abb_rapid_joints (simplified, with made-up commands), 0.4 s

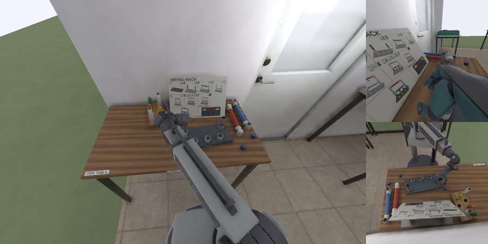R joints -39 89 63 -52 -79 136, 636 259 120, 63 13 -76, 21 -98 1, 41, tips 15 19 122, 24 75 123, 6 75 123, -8 31 79, -16 32 69. Torso joints 532. Base. Camera 35 181 747, 67 8 -74, 12 -99 0
MoveAbsJ [-38.6,89.5,62.8,-52.0,-78.6,136.2], v10, fine, tool0;
g_MoveTo 40.8;
Set_thumb [14.6,19.5,121.9];
Set_index [24.2,75.2,123.1];
Set_middle [6.1,75.3,122.8];
Set_ring [-8.3,31.4,78.7];
Set_little [-15.9,31.7,69.1];
Set_torso [532.1];
Set_base [0.0,0.0,0.0];

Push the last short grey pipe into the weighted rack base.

MoveAbsJ [-38.5,87.7,62.4,-52.5,-76.5,138.9], v30, fine, tool0;
g_MoveTo 41.0;
Set_thumb [14.8,20.0,122.3];
Set_index [24.1,75.2,123.1];
Set_middle [6.1,75.7,123.1];
Set_ring [-9.2,31.4,77.7];
Set_little [-18.7,33.7,72.9];
Set_torso [531.0];
Set_base [0.0,0.1,0.0];
